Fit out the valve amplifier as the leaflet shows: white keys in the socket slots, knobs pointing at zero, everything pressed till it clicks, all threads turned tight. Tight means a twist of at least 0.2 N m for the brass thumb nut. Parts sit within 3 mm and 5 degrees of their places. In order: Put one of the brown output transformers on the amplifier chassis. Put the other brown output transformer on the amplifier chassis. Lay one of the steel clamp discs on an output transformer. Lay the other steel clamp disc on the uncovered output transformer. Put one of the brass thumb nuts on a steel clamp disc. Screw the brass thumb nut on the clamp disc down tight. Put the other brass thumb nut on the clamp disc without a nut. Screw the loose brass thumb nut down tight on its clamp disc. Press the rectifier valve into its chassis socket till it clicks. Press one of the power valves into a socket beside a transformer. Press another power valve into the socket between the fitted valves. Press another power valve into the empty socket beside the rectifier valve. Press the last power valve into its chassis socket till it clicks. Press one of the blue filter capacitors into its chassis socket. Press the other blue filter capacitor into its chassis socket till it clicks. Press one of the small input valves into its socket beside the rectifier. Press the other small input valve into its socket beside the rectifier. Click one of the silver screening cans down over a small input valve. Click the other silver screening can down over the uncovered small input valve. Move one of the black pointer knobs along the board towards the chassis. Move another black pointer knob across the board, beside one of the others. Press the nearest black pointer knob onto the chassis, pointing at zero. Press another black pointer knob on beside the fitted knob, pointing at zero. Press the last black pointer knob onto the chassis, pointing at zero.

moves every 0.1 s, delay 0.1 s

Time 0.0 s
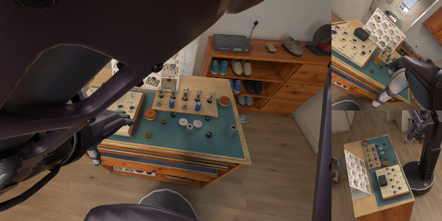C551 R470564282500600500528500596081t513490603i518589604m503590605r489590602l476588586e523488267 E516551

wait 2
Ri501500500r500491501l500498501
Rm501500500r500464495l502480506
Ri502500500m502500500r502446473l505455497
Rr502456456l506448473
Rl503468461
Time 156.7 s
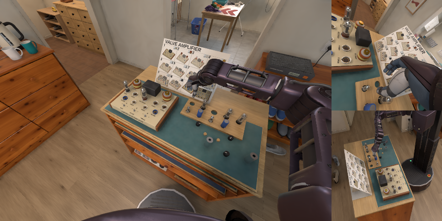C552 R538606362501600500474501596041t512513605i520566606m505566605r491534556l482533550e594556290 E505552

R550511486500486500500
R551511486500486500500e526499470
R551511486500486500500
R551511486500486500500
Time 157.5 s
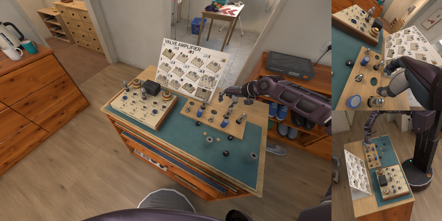C551 R581615351500600500439500579041t512513605i520566606m505567605r491534556l482533550e609559269 E505552

R549511487500486500500
R542510488500488500500
R531507491500491499500
R517503495500495499500
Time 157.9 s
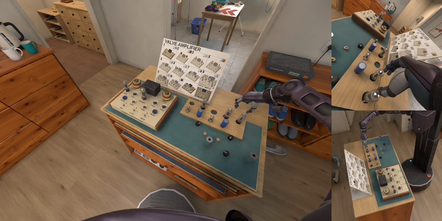C551 R600620346499600500426499567041t512513605i520566606m505567605r491534556l482533550e609563268 E505552

hold
hold
hold
R500512499500498500500t500504499i500498499m500498499
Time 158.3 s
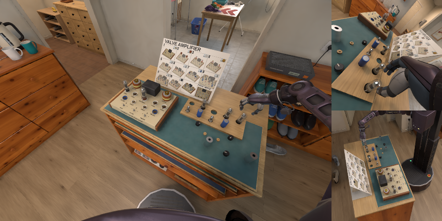C551 R603620345500600500424500565041t512513605i520566606m505567605r491534556l482533550e608563269 E505552

R502525499500496500500t501509498i500496499m500496499r500500498l500500499
R501528499t500504500i500498500m500498500r501500500l501500500e492511511
R500523499t500507499i500496500m500496500r500500499l500500499
R499513499500500499500t500496501i500500501m500500501r500500501l500500501
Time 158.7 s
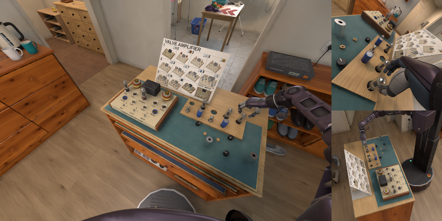C551 R603629345500600500422500562033t513519604i520563605m505564605r492534555l482533550e606567272 E505552

Ri500501500
hold
Rt500504500i500494500m500495500
Ri500495500
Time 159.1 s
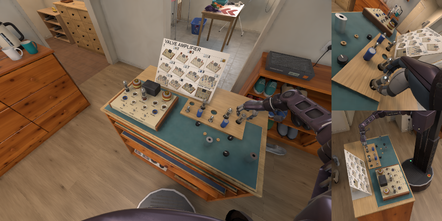C551 R603632345500600500422500562035t513516605i520563605m505563606r492534556l482533550e605568272 E505552

Ri500495500m500494500
Rt500504500i500495500m500494500
Rt500501500i500495500m500494500
Rt500499500i500495500m500500499
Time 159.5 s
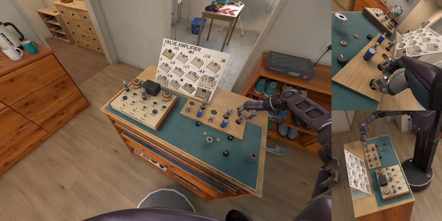C551 R603632345500600500422500562025t513520605i520557606m505557606r492534556l482533550e605568272 E505552

Rt500505499i500499500m500498499l500500499
Rt501513497i499498499m500496498r500500498l501500498
Rt501516496i499496498m500493498
Rt501511498m500494498r500500497l501500498
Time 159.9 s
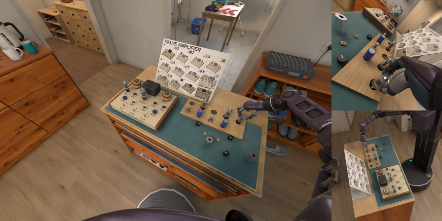C551 R603632345500600500422500562023t513521604i520556606m505557606r492534555l482533549e605568272 E505552

Ri499494499m500493498l501500498
Rt500511498i499494499r500500498
Rr500500498l500500498
hold
Rt501512497r500500498l500500498
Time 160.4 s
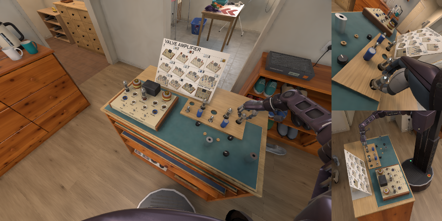C551 R603632345500600500422500562022t513521605i520556606m505556606r492534551l482533546e605568272 E505552

Rm500493497r500500498
R499491500t501513496r500500498l500501498
R499476500i499494498r500501498
R499460499t501514496
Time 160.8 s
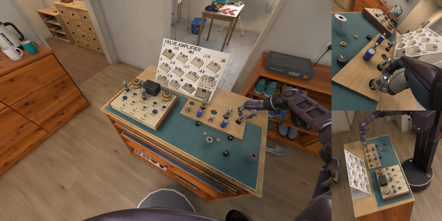C551 R604628345500600500422500562022t513521604i520555606m505556605r492534549l482533544e606566271 E505552

R498448499m499492497l500501499
R498442499r500501499
R499441499t501515496i499493498
R499446499t501516496m500492497l500501499e503479497
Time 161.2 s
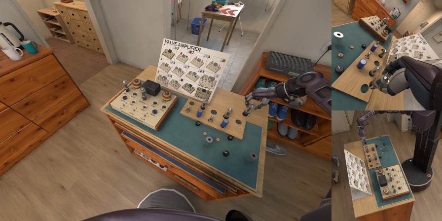C551 R604606345501600500422500562022t513521604i520555605m504556605r492535548l482534543e609558268 E505552

R498455499r499501499e502480501
R498470499
R499486499
hold
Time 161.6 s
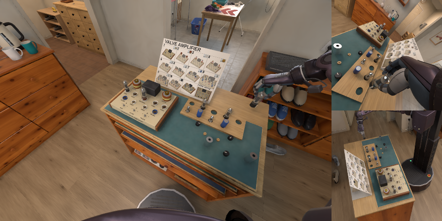C551 R603593345500600500422500562022t513521604i520555605m505556605r491536547l482535542e610552268 E505552

R499499500
hold
hold
B501507500
B503520500
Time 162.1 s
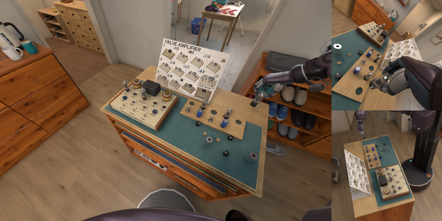C551 R603593345500600500422500562022t513521604i520555605m505556605r491536547l482535542e609552269 E505552

B505535500
B507546500
B509554499
B509558499
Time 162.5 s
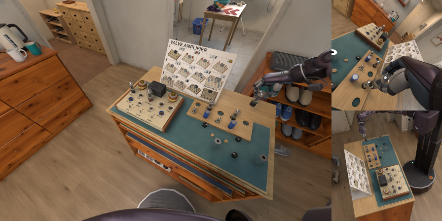C551 R602593345500600500422500562022t513521604i520555605m505556605r491536547l482535542e606552269 E505552

B509558500
B508553500
B507546500
B505534500
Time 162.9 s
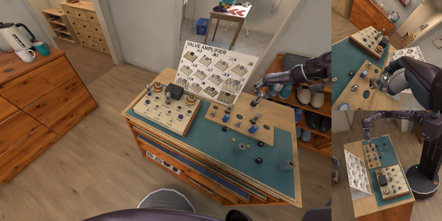C552 R604593345500600500422501562022t513521604i520555605m505556605r491536547l482535542e609552269 E505552

B503521500
B501508500
hold
hold
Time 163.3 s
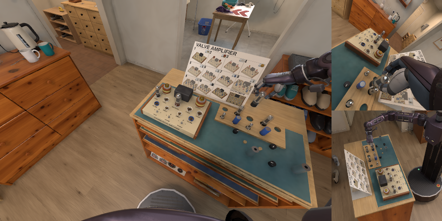C552 R604593345500600500422501562022t513521604i520555605m505556605r491536547l482535542e611552268 E505552

hold
hold
hold
hold
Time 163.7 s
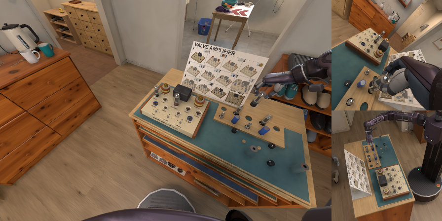C551 R603593345500600500422500562022t513521604i520555605m505556605r491536547l482535542e610552268 E505552

hold
R486499503500504500500
R470498508500509500500
R456498513500513500500
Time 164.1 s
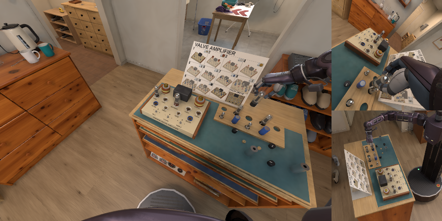C551 R600593346500600500424500565022t513521604i520555605m505556605r491536547l482535542e610552268 E505552

R450498515500515500500
R447498516500516500500
R446498517501516500500e492494515
R446497517501517500500e488491518
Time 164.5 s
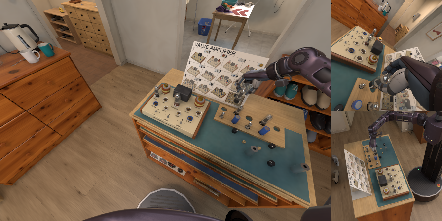C551 R580592353501600499439501580022t513521604i520555605m505556605r491536547l482535542e608551272 E505552

R446498516501517501500
R445498516500517501500
R446497516500516500500
R447498517500516500500
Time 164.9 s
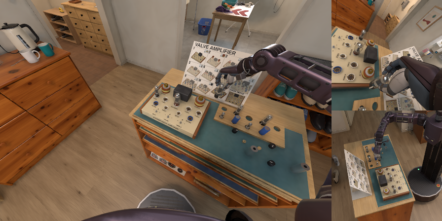C551 R559592360500600499460501591022t513521604i520555605m505556605r491536547l482535542e600548283 E505552

R447498517501517500500
R447498516501517500500e464494532
R447497516501517500500e459491531
R446498516500517500500
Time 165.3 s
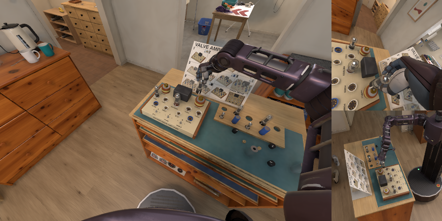C551 R537592367500600500482500598022t513521604i520555605m505556605r491536547l482535542e585546296 E505552

R446498516500517500500
R446498516501516500500
R447501515501516500500
R451512514501515500500
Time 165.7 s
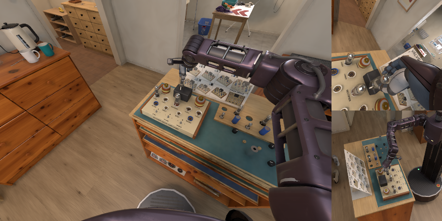C552 R516591375500600499505501600022t513521604i520555605m505556605r491536547l482535542e563545307 E505552

R459525512500513500500e446512511
R474540507500508500500
R489547503
R498544500501501500500
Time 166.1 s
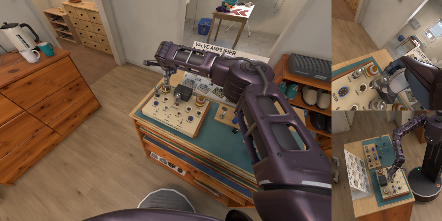C552 R502603379500600499521501598022t513521604i520555605m505556605r491536547l482535542e548552310 E505552

R501534499
R500519499
R499507499
hold
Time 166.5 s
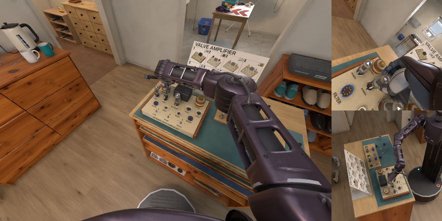C552 R502614379500600500521500598022t513521604i520555605m505556605r491536547l482535542e546558310 E505552

hold
hold
hold
R499500498499501500500
R498502497499502500500
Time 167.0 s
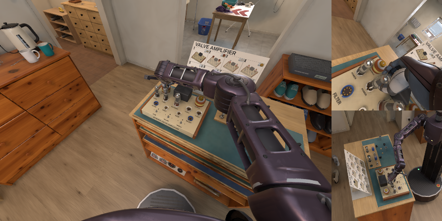C552 R502615379500600499522501598022t513521604i520555605m505556605r491536547l482535542e546558310 E505552

R498505498
R498507499
R499508499
R499508499
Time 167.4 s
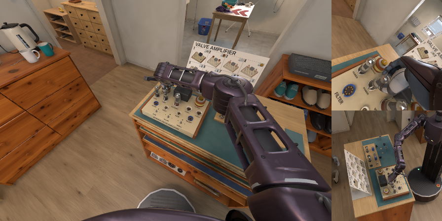C552 R501618379500600499523501597022t513521604i520555605m505556605r491536547l482535542e545560310 E505552

hold
R500501499
hold
hold
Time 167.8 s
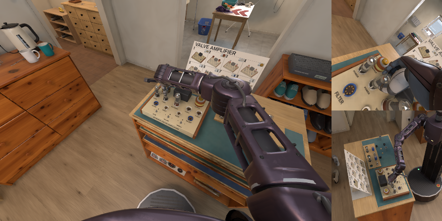C551 R502619379500600499523501597022t513521604i520555605m505556605r491536547l482535542e545561310 E505552

Rt500515496
Rt501524492i498488496m500488495l500500501
Rt502532486i498484494m500483492
R499502499t503533486
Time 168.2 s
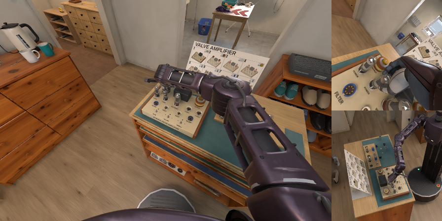C551 R502619379500600499523501597021t512522604i520555605m505555605r491536547l481535543e545561310 E505552

R499507499i497484494
R499511499m499482492
R499515499t504533486
R499517499
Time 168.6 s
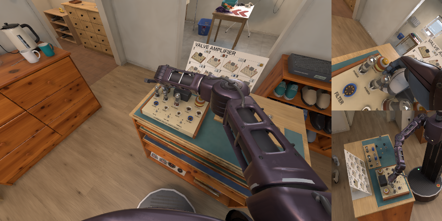C551 R502620380500600500523500597021t511522604i519554605m507555605r491536547l481535543e544562311 E505552

hold
hold
R500506499t504530487i498485495m498484494e501498500
R500497499t504526490i499487496m498486495
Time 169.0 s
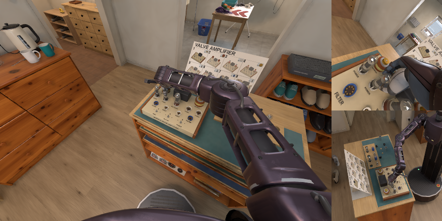C551 R502620380500600500523500597021t512522604i520555605m507556605r491536547l481535543e544561311 E505552

R499496499t503523492i499489497m498487496
R499497499t503521493i498490497m498488496
Rt502520494m499489496
Rt502518494i498491497m499490496
